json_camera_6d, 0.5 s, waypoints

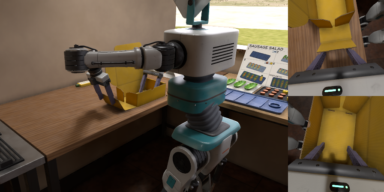R 19 -19 1548, -29 96 3, -73 -24 63, 96. L -199 19 1314, 22 79 57, 73 25 -63, 88. Base. Camera 550, 0 -93 -36
{"right": {"position": [0.019, -0.019, 1.548], "rotation": [-0.613, -0.163, -0.773, -0.734, -0.244, 0.634], "gripper": 0.096}, "left": {"position": [-0.199, 0.019, 1.314], "rotation": [0.646, -0.558, 0.521, 0.730, 0.252, -0.635], "gripper": 0.088}, "base": [0.000, 0.000, 0.000]}

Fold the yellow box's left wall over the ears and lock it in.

{"right": {"position": [0.022, -0.003, 1.556], "rotation": [-0.619, -0.146, -0.772, -0.733, -0.243, 0.635], "gripper": 0.096}, "left": {"position": [-0.178, 0.034, 1.346], "rotation": [0.606, -0.597, 0.526, 0.755, 0.224, -0.616], "gripper": 0.088}, "base": [0.000, 0.000, 0.000]}
